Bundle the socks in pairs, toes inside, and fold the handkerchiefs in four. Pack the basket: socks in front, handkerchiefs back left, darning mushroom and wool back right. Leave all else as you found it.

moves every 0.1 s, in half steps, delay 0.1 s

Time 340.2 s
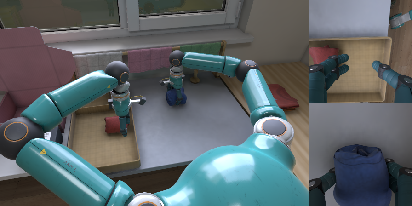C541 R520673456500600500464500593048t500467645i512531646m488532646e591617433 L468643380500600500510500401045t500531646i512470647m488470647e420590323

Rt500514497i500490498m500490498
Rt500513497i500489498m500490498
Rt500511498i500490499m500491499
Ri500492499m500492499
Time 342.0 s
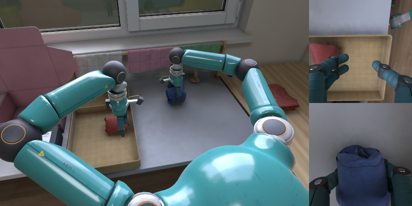C541 R520668456501600500464500593026t500478646i512520646m488521646e591616433 L465642380500600500512500401045t500531646i512470647m488470647e419590321

R489438484500502500500 L465492490500494500500
R482450473 L465492490500494500500
R474466459500502500500e485476495 L465492490500494500500
R468476448500504500500e480482497 L467492490500494500500
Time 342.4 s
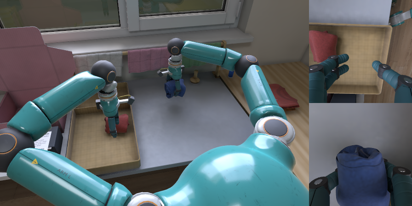C541 R517656451501600500465500593026t500478646i512520646m488521646e589611432 L457641378500600500517500401045t500531646i512470647m488470647e417591316

R467482444500506500500e476490498 L467492490500496500500
R465482443e474492498 L467494490500496500500
R465484441500504500500e468490497 L467494490500494500500
R463484441500506500500e468486495 L465492490500494500500
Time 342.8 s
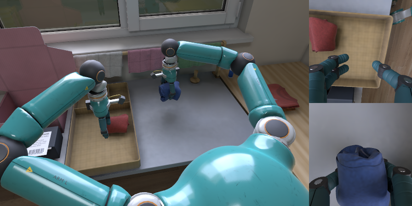C541 R510652439501600500468500595026t500478646i512520646m488521646e584608432 L450639375500600500520500402045t500531646i512470647m488470647e415592311

R461486443 L467492490500494500500
R461490445498504502500 L467492490500494500500
R458496446 L467492490500494500500e497496479
R454498448500502500500 L465492490500494502500
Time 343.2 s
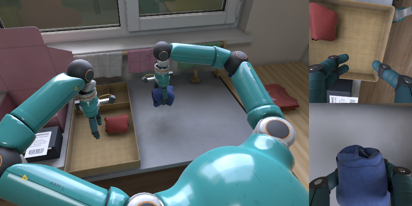C541 R501649426500600500471500596026t500478646i512520646m488521646e576606430 L443637373501600500525500403045t500531646i512470647m488470647e413593306

R452500447500502500500 L467492490500494502500
R452500449 L467494490500494500500
R452500449500502500500 L467492490500494500500
R452500449500504500500 L467492488500494500500
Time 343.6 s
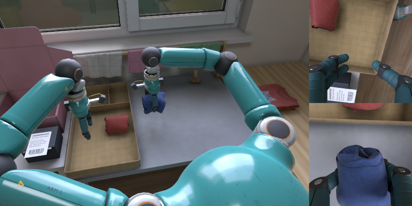C541 R491649415501600500472500596026t500478646i512520646m488521646e565605428 L436636371500600500529500404045t500531646i512470647m488470647e413593302

R452502449 L465492488500494500500
R454502448500502502500e451492478 L465492490500494500500
R454500448e452486474 L467494492500494500500
R454500450500502502500e446490471 L467494490500494500500
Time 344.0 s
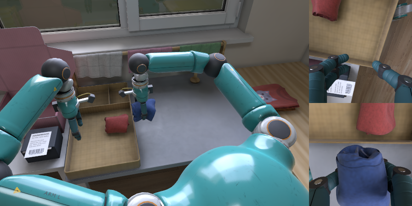C541 R481649403501600500474500597026t500478646i512520646m488521646e553604424 L428634369501600500534500406045t500531646i512470647m488470647e412594299

R452500449 L465494490500494500500
R452502449500502500500 L465494492500492502500
R452502449502504500500 L467494492500492502500
R454504450 L467494492500492500500
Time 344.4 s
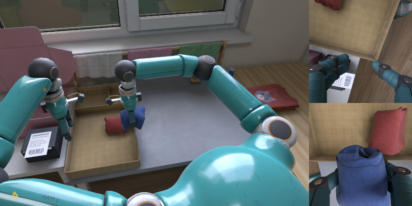C541 R470650392501600500476500597026t500478646i512520646m488521646e542603417 L421632367500600500539500408045t500531646i512470647m488470647e411595296

R457514452500502502500 L465494492500492500500
R461526457500504502500 L466494494500492500500
R462538459500504500500 L466494494500490500500
R466544462500504500500 L467496492500490500500
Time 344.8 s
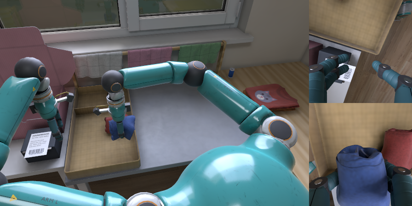C541 R461654382500600500478500598026t500478646i512520646m488521646e532604409 L413631366501600500544500410045t500531646i512470647m488470647e411595295

R473540469 L471498493
R479530478500502502500 L478498496500496502500
R489514490 L490498498
hold
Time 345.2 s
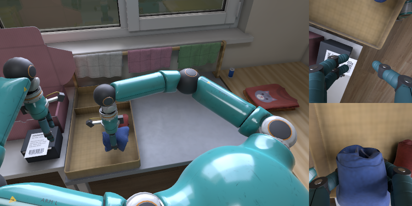C541 R456661376500600500480500598026t500478646i512520646m488521646e525609404 L407630365500600500549500413045t500531646i512470647m488470647e411596294

R500500500
hold
hold
L500500500
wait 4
R500502500
R500506500e498496498
R500510500500500498500 Le502494500
